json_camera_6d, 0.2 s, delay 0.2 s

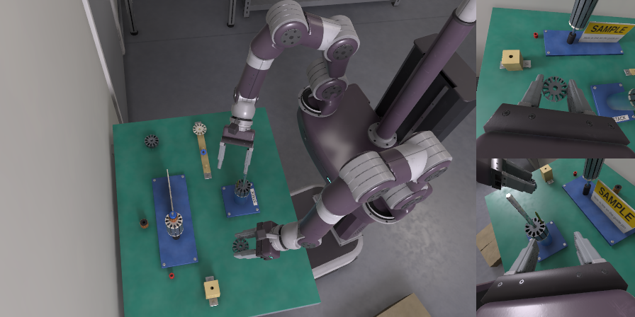R -16 25 1262, -18 96 24, -98 -19 1, 70. L 6 252 1178, -79 27 55, 6 -87 50, 47. Base. Camera 1225, 8 -50 -86
{"right": {"position": [-0.016, 0.025, 1.262], "rotation": [-0.054, 0.231, -0.971, -0.983, -0.185, 0.011], "gripper": 0.070}, "left": {"position": [0.006, 0.252, 1.178], "rotation": [-0.610, -0.423, -0.670, 0.056, -0.866, 0.496], "gripper": 0.047}, "base": [0.000, 0.000, 0.000]}

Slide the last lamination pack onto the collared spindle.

{"right": {"position": [-0.108, -0.021, 1.297], "rotation": [-0.260, 0.179, -0.949, -0.890, -0.427, 0.163], "gripper": 0.070}, "left": {"position": [0.036, 0.150, 1.154], "rotation": [-0.578, -0.572, -0.582, 0.313, -0.814, 0.489], "gripper": 0.037}, "base": [0.000, 0.000, 0.000]}
